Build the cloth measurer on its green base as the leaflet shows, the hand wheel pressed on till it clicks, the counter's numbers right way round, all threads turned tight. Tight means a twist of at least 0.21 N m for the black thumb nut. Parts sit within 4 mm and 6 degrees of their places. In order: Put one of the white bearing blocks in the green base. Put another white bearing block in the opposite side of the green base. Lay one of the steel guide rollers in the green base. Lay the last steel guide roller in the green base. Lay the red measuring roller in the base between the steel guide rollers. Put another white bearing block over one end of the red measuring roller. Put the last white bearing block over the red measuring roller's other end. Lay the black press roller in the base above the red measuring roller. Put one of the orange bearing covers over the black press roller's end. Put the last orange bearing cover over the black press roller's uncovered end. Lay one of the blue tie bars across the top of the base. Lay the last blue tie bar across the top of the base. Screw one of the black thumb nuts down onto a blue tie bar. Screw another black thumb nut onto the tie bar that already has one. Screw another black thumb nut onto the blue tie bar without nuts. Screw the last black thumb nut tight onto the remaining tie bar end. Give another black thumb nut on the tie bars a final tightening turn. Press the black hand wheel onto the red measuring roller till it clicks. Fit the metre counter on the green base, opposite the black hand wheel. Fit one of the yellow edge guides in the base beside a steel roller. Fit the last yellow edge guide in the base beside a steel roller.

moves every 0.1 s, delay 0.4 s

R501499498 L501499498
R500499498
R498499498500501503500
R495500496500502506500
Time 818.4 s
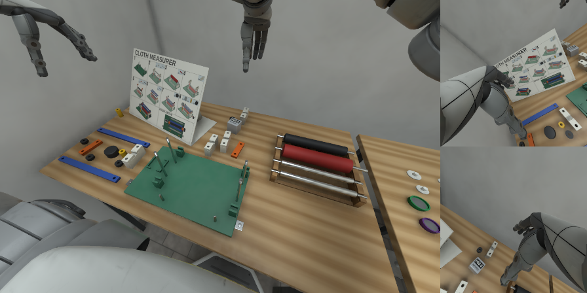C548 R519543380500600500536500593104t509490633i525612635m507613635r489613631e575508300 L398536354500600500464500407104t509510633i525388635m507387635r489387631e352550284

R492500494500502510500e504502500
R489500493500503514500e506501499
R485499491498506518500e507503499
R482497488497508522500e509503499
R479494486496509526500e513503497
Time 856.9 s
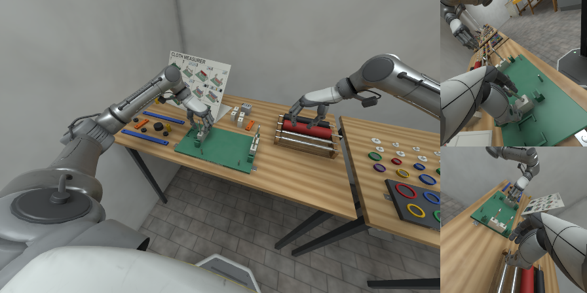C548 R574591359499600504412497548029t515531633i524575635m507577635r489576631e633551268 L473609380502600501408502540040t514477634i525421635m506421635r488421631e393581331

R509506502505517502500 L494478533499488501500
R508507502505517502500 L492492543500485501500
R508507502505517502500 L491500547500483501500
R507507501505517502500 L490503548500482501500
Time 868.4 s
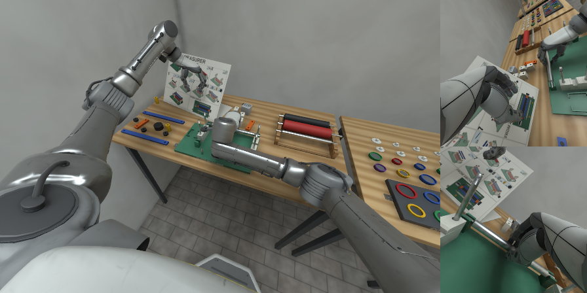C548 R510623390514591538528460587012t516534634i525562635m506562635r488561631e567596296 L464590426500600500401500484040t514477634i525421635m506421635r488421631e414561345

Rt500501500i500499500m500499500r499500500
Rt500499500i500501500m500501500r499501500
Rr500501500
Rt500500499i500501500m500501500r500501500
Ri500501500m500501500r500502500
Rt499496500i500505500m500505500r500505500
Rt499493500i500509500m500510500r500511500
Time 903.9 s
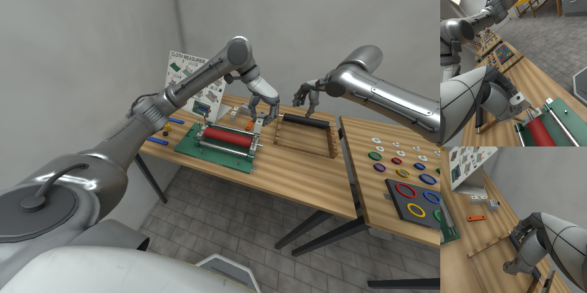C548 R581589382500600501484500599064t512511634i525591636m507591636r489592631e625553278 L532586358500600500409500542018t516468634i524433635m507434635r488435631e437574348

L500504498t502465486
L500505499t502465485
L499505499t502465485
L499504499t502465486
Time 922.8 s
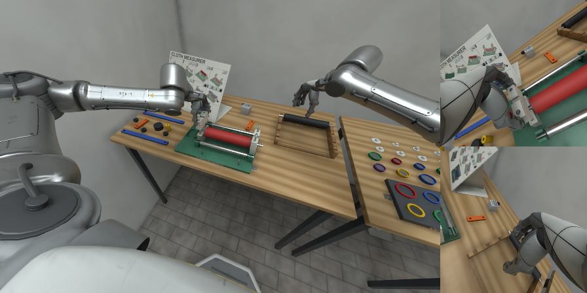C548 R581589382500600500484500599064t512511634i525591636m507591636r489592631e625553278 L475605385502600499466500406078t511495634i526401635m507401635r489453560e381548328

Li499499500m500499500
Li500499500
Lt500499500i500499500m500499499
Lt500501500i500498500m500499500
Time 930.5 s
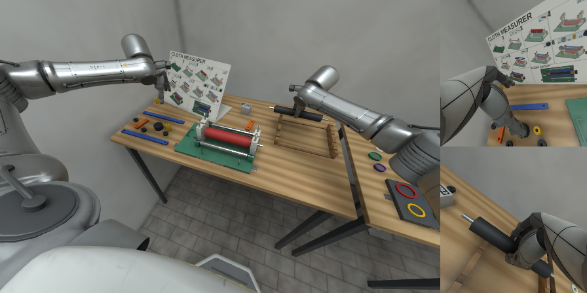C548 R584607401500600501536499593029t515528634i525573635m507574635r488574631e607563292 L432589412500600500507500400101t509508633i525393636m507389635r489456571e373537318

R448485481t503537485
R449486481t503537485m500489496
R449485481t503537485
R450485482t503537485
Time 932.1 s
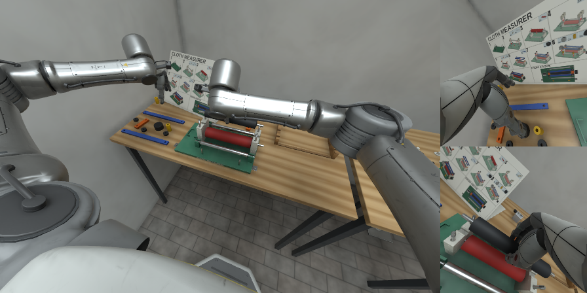C548 R504597374500600500535500594029t515528634i525573635m507574635r489574631e575555307 L433589412500600500507500400101t509508633i525393636m507389635r489456571e374537319

Rt502537485
Rt502537485
Rt502537485
R501497499t502537485
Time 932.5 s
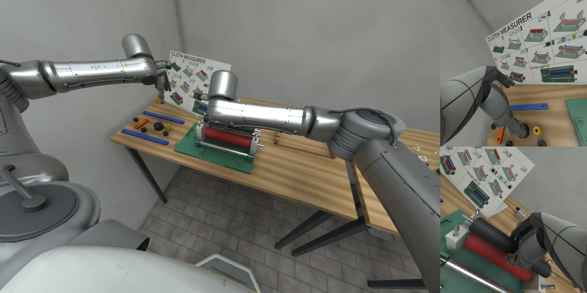C548 R504601374500600500535500594029t515528634i525573635m507574635r489574631e574558307 L433589412500600500507500400101t509508633i525393636m507389635r489456571e373537319

R502497499t502537485
R501497499t502537485
Rt502537485
Rt502537485
Rt502537485
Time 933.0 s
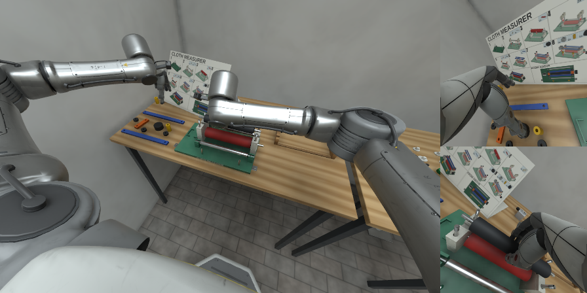C548 R504601374500600500535500594029t515528634i525573635m507574635r489574631e575557307 L433589412500600500507500400101t509508633i525393636m507389635r489456571e374537319

R501499498t502537485
R501501498t502537485
R501503499t502537485
R501504499t502537485
R501504498t502537485
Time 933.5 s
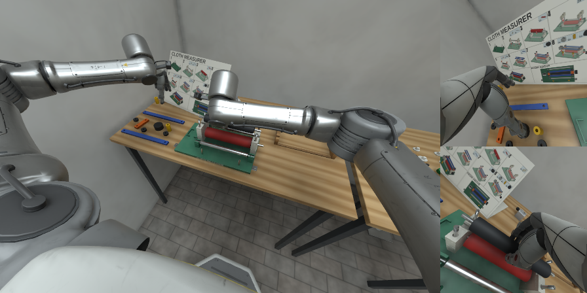C548 R504601374500600500535500594029t515528634i525573635m507574635r489574631e574558307 L433589412500600500507500400101t509508633i525393636m507389635r489456571e374537319

R501503498t502537485
R501503498t502537485
R501503499t502537485
R500503499t502537485
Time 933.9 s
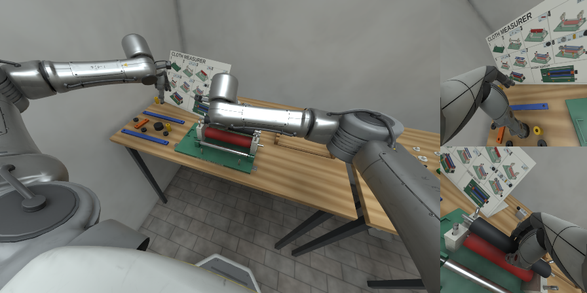C548 R504604374500600500535500594029t515528634i525573635m507574635r489574631e575559307 L433589412500600500507500400101t509508633i525393636m507389635r489456571e374537319

R500503498t502537485
R501503498t502537485
R501503498t502537485
R501503498t502537485
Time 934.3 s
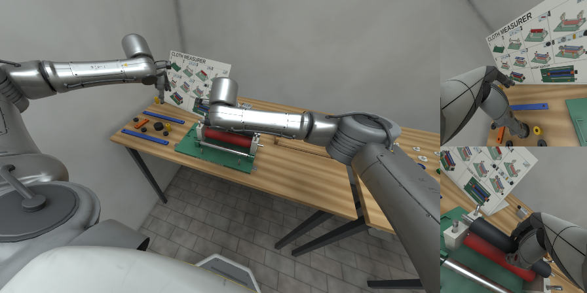C548 R504606374500600500535500594029t515528634i525573635m507574635r489574631e574561307 L433589412500600500507500400101t509508633i525393636m507389635r489456571e374537319

R501503498t502537485
R500503499t502537485
R500502499t502537485
Rt502537485
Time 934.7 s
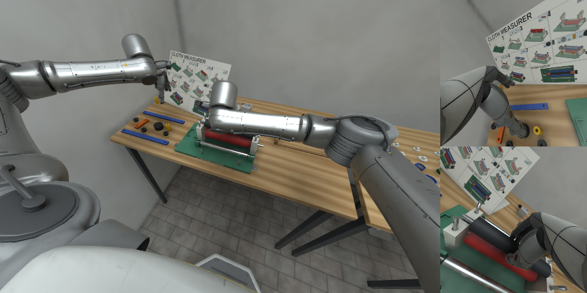C548 R504608374500600500535500594029t515528634i525573635m507574635r489574631e575562307 L433589412500600500507500400101t509508633i525393636m507389635r489456571e374537319

R501498498t502537485
Rt502537485
Rt502535487i498480494m499490497
R501499499t500518496i499490498m500495499r500497499
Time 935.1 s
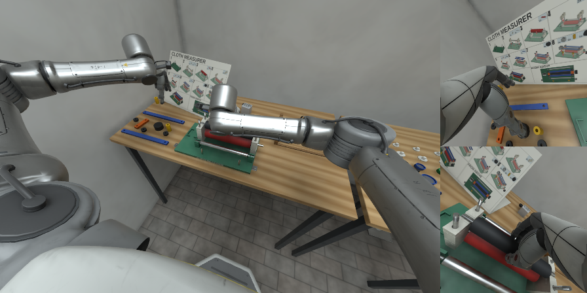C548 R504610374500600500535500594029t515528634i525573635m507574635r489574631e574563306 L433589412500600500507500400101t509508633i525393636m507389635r489456571e374537319

Rt500500499i499500500m501500500r500500501
Rt500499500i500501500m500501500r500501500
R500500498
Ri500501500m500501500r500501499
Rt500500499i500502500m500502500r500502500
Rt499496500i500505500m500505500r500505500
Rt499491500i500509500m500508500r500508500
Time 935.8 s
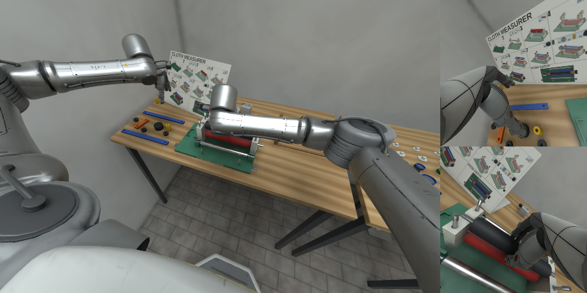C548 R504610374500600500535500594034t514525634i525575635m507575635r489575632e574563307 L433589412500600500507500400101t509508633i525393636m507389635r489456571e374537319

Rr500507500
Rt499496500i500503500
Rm499501500
Rt500501500
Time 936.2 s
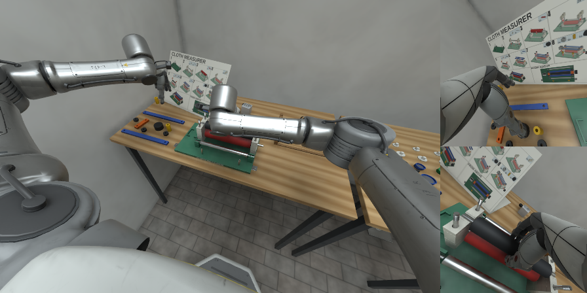C548 R504610374500600500535500594043t514521634i525580635m507580635r489580631e574563307 L433589412500600500507500400101t509508633i525393636m507389635r489456571e374537319

R501489499 L493503499501503500500
R501475499e498484503 L480509499501507500500
R504462498e501477503 L468515499500512500500
R508453499e504473502 L461519499500515500500
R517453500e511475499 L457522500501516500500
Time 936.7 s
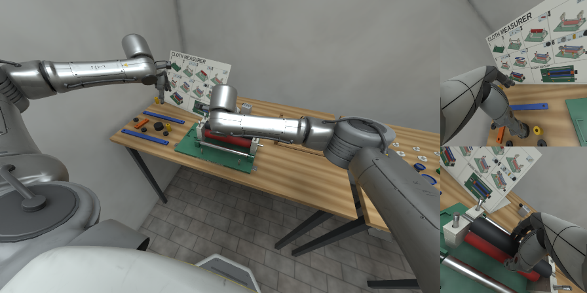C548 R504610374500600500535500594050t513517634i525584635m506584635r489584631e574563307 L432590412500600500507500400101t509508633i525393636m507389635r489456571e373537318

R528458501e518476497 L457522500501516500500
R538468503 L457522500500516500500
R545479503 L458522500500516501500
R549489504 L458521500501515501500
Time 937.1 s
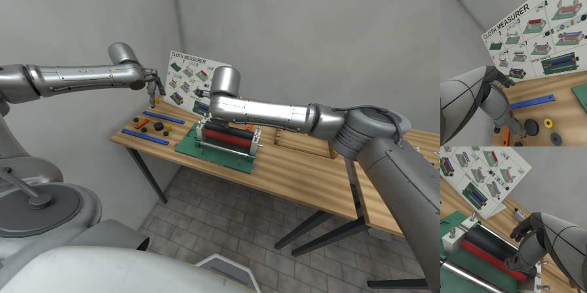C548 R507593375500600500535500594050t513518634i525584635m506584635r489584631e578552307 L418597412500600500488500401101t509508633i525393636m507389635r489456571e367535310

R551495504 L459521500500515500500
R551499503 L470519500500512500500
R550499503e531500485 L485518499500506501500
R551499504 L495513498500502501500
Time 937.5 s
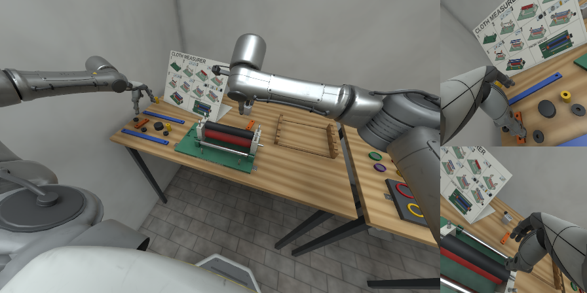C548 R524581376500600500535500594050t513518634i525584635m506584635r489584631e592547303 L399608413500600500464500407101t509508633i525393636m507389635r489456571e365535307

R552499503
R551500503
R551501504
R548507503e520503485
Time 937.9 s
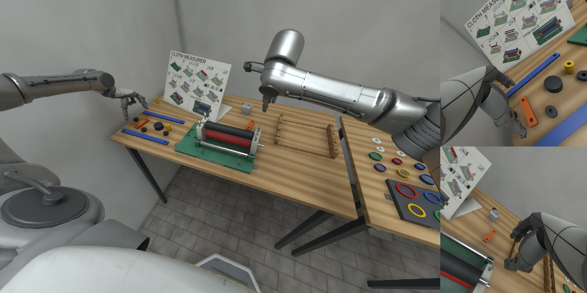C548 R546580378500600500535500594050t513518634i525584635m506584635r489584631e606547295 L388617413500600500451500413101t509508633i525393636m507389635r489456571e365539308

R545512503e518505484
R535516502
R522518501
R511513499
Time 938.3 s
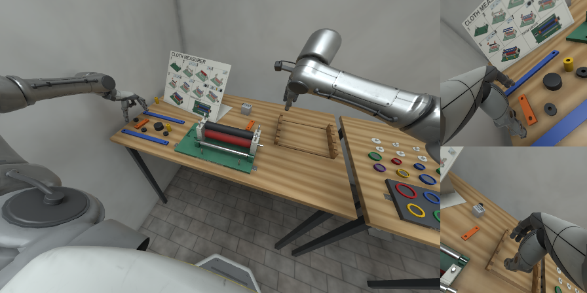C548 R568582381500600500535500594050t513518634i525584635m506584635r489584631e617549287 L387617413500600500451500413101t509508633i525393636m507389635r489456571e365540309

R504505499
hold
R500499498 L501499498
hold
